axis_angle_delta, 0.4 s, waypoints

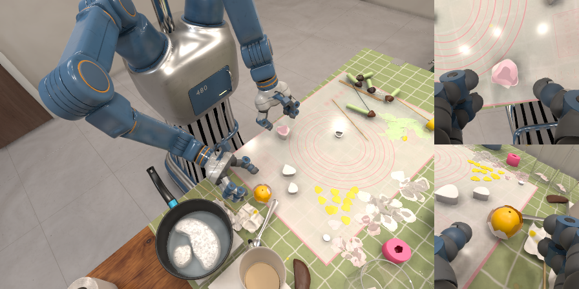R 516 -164 53, 89 32 -32, 41 -88 25, 72, tips 0 -48 116, 15 47 117, -15 47 117. L 446 52 82, 36 4 -93, -18 -98 -11, 54, tips 0 39 116, 15 -38 117, -15 -38 117. Camera 781 -370 681, -53 29 -80, 64 75 -15

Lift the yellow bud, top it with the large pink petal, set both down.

right position: 4.3 1.6 -2.4; gripper: 7.3; thumb: 0.0 0.0 0.0; index: 0.0 0.0 0.0; middle: 0.0 0.0 0.0
left position: 1.4 0.5 -4.2; rotation: -0.59 -0.45 -0.67 0.1; gripper: 5.5; thumb: 0.0 -0.1 0.0; index: 0.0 0.0 0.0; middle: 0.0 0.0 0.0
